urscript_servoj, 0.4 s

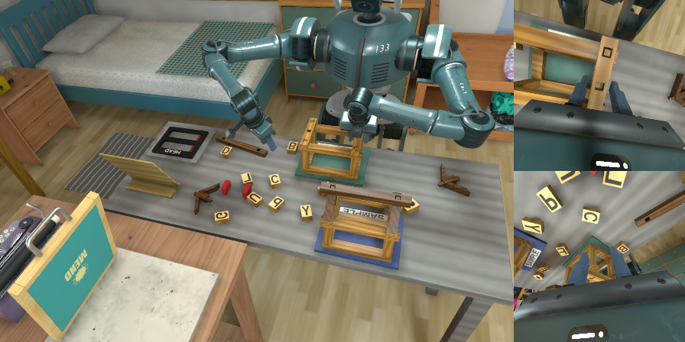R joints 102 54 -100 102 -65 92 -102, 408 -231 185, -27 16 -95, -52 -86 0, 39. L joints 80 24 -81 119 -77 95 -81, 270 36 150, -32 -2 -95, -6 100 -1, 39. Torso joints 436. Base. Camera 1253 183 1001, -62 -35 -70, -38 92 -12
servoj([1.7818, 0.9476, -1.7487, 1.7767, -1.1422, 1.6060, -1.7826]) # right
rq_move(165) # right
servoj([1.4022, 0.4263, -1.4189, 2.0841, -1.3407, 1.6632, -1.4063]) # left
rq_move(165) # left
set_torso([0.436])
set_base([0.000, 0.000, 0.0000])

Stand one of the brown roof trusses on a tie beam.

servoj([1.7804, 0.9481, -1.7495, 1.7776, -1.1435, 1.6039, -1.7829]) # right
servoj([1.4161, 0.4283, -1.4044, 2.0823, -1.3211, 1.6743, -1.4065]) # left
set_torso([0.437])
